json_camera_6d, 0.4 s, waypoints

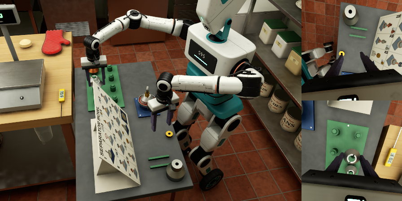R -301 -98 1487, -4 71 70, -97 13 -19, 67. L 48 112 1216, -4 71 70, -88 31 -37, 68. Base. Camera 1953, 4 -71 -70
{"right": {"position": [-0.301, -0.098, 1.487], "rotation": [0.228, 0.691, -0.686, -0.973, 0.130, -0.192], "gripper": 0.067}, "left": {"position": [0.048, 0.112, 1.216], "rotation": [0.481, 0.626, -0.614, -0.876, 0.314, -0.366], "gripper": 0.068}, "base": [0.000, 0.000, 0.000]}

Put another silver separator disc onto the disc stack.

{"right": {"position": [-0.168, -0.115, 1.409], "rotation": [0.337, 0.668, -0.664, -0.941, 0.213, -0.264], "gripper": 0.057}, "left": {"position": [0.048, 0.111, 1.216], "rotation": [0.481, 0.626, -0.613, -0.876, 0.313, -0.367], "gripper": 0.068}, "base": [0.000, 0.000, 0.000]}
